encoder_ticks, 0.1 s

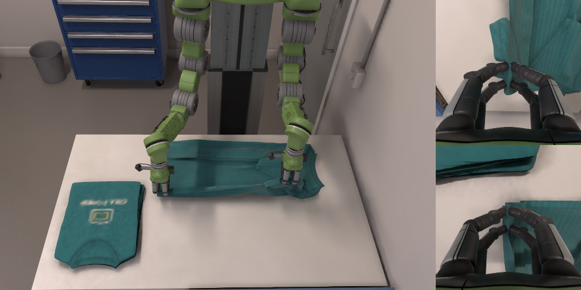R joints 17 -5 41 74 130 136 -64, 490 -314 44, 5 0 -100, -100 6 -5, 0, tips 18 -8 145, 18 7 143, -18 8 144, -18 -8 144. L joints -5 -12 70 59 117 151 119, 509 161 143, 5 0 -100, -100 6 -5, 0, tips 19 9 144, 18 -7 143, -18 -8 144, -18 8 144. Torso joints 726. Base. Camera 1396 -152 1336, -66 3 -75, 2 100 3
2236,1987,2513,2889,3530,3591,1325,0,18,-8,145,18,7,143,-18,8,144,-18,-8,144,1991,1910,2848,2714,3381,3762,3402,0,19,9,144,18,-7,143,-18,-8,144,-18,8,144,726,0,0,2048

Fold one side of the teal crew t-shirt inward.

2244,1956,2522,2928,3543,3584,1325,0,18,21,124,18,-32,114,-18,-32,113,-18,33,113,1987,1844,2860,2791,3386,3752,3413,0,18,-20,124,18,32,113,-18,33,113,-18,-33,112,726,0,0,2048
